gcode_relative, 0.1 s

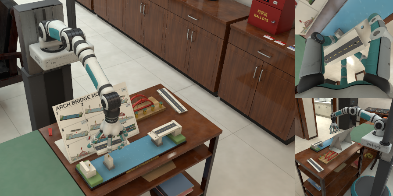R 792 -54 159, 0 0 -100, 99 -11 0, 64, tips 0 -40 146, 89 -29 145, 23 33 146, -23 33 146, -100 -32 140. Base. Camera 1838 -692 1310, -64 51 -58, 59 80 5

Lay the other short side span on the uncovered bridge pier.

G91 G1 X-1.2 Y-13.5 Z-7.0 A0.0 B0.1 C1.5 S49.2
